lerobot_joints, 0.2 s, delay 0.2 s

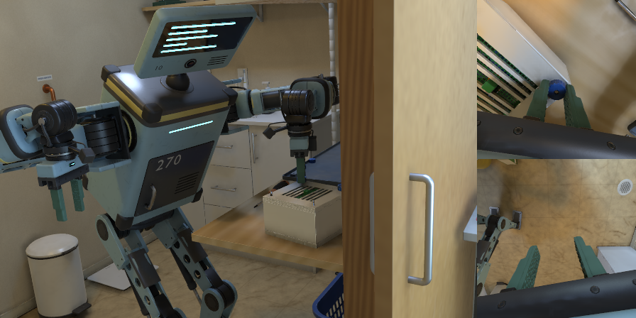R joints 128 103 -73 129 104 -109 5, 290 -472 172, 0 0 -100, 39 -92 0, 50. L joints 128 31 -90 105 -82 93 107, 484 113 120, 0 1 -100, -55 84 1, 22. Torso joints 358. Base. Camera 1300 -970 542, -67 69 -26, 73 68 -7
{"right_j1.pos": 127.8, "right_j2.pos": 103.5, "right_j3.pos": -73.4, "right_j4.pos": 129.3, "right_j5.pos": 104.3, "right_j6.pos": -109.2, "right_j7.pos": 5.0, "right_grip.pos": 46, "left_j1.pos": 128.3, "left_j2.pos": 30.9, "left_j3.pos": -89.6, "left_j4.pos": 104.5, "left_j5.pos": -82.4, "left_j6.pos": 93.0, "left_j7.pos": 107.0, "left_grip.pos": 20, "t1.pos": 358.4, "forward.pos": 0.0, "left.pos": 0.0, "turn_left.pos": 0.0}

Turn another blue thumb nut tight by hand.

{"right_j1.pos": 127.7, "right_j2.pos": 103.5, "right_j3.pos": -73.3, "right_j4.pos": 129.2, "right_j5.pos": 104.3, "right_j6.pos": -109.2, "right_j7.pos": 5.0, "right_grip.pos": 46, "left_j1.pos": 126.9, "left_j2.pos": 30.8, "left_j3.pos": -87.9, "left_j4.pos": 104.4, "left_j5.pos": -83.3, "left_j6.pos": 94.2, "left_j7.pos": 78.2, "left_grip.pos": 0, "t1.pos": 358.3, "forward.pos": 0.0, "left.pos": 0.0, "turn_left.pos": 0.0}
